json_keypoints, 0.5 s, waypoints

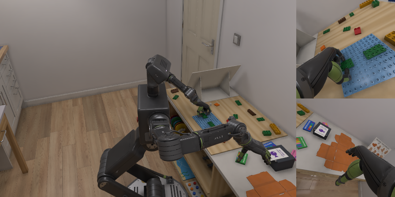R 446 -386 269, 0 0 -100, 100 0 0, 96, tips 15 -12 123, 21 106 124, 4 106 125, -13 107 122, -28 104 102. L 396 300 17, 3 -19 -98, -96 -29 3, 16, tips 17 -25 107, 17 -68 108, 6 -45 63, -10 -43 56, -22 -42 51. Base. Camera -6 -1194 1118, 0 85 -52, 100 -3 -5
{"right": {"points": [445.9, -386.1, 388.6, 387.7, -386.0, 268.6, 503.7, -385.9, 268.5], "thumb": [15.0, -12.0, 123.1], "index": [21.1, 105.6, 124.2], "middle": [4.0, 106.3, 125.3], "ring": [-12.5, 106.7, 121.6], "little": [-28.1, 104.3, 102.2]}, "left": {"points": [392.2, 322.5, 134.6, 378.5, 294.5, 17.3, 412.7, 305.0, 16.3], "thumb": [17.2, -25.3, 106.5], "index": [17.3, -67.5, 107.8], "middle": [6.4, -44.8, 62.7], "ring": [-10.0, -43.3, 55.8], "little": [-21.9, -41.7, 51.1]}, "base": [0.0, 0.0, 0.000]}

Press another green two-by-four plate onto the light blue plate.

{"left": {"points": [392.3, 322.8, 137.3, 376.8, 294.8, 20.0, 414.1, 306.3, 18.8], "thumb": [17.2, -22.1, 106.9], "index": [17.2, -70.3, 107.8], "middle": [6.4, -44.8, 62.6], "ring": [-10.2, -43.5, 55.5], "little": [-21.5, -41.8, 51.3]}}
